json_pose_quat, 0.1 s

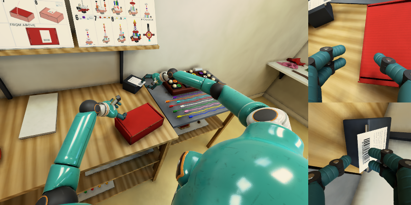R 749 -361 89, 72 26 -65, 61 22 76, 27, tips 0 -22 145, 12 22 147, -12 22 147. L 591 -44 135, 22 -74 -63, -96 -4 -29, 45, tips 0 32 146, 12 -30 146, -12 -30 146. Base. Camera 137 271 701, 46 -59 -66, -69 -71 15
{"right": {"position": [0.749, -0.361, 0.089], "rotation": [0.241, 0.520, 0.744, 0.343], "gripper": 0.027, "thumb": [0.000, -0.022, 0.145], "index": [0.012, 0.022, 0.147], "middle": [-0.012, 0.022, 0.147]}, "left": {"position": [0.591, -0.044, 0.135], "rotation": [0.188, 0.609, -0.668, 0.384], "gripper": 0.045, "thumb": [0.000, 0.032, 0.146], "index": [0.012, -0.030, 0.146], "middle": [-0.012, -0.030, 0.146]}, "base": [0.000, 0.000, 0.000]}

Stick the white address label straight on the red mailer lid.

{"right": {"position": [0.762, -0.356, 0.085], "rotation": [0.242, 0.524, 0.742, 0.342], "gripper": 0.019, "thumb": [0.000, -0.018, 0.145], "index": [0.012, 0.017, 0.147], "middle": [-0.012, 0.017, 0.147]}, "left": {"position": [0.591, -0.044, 0.136]}}
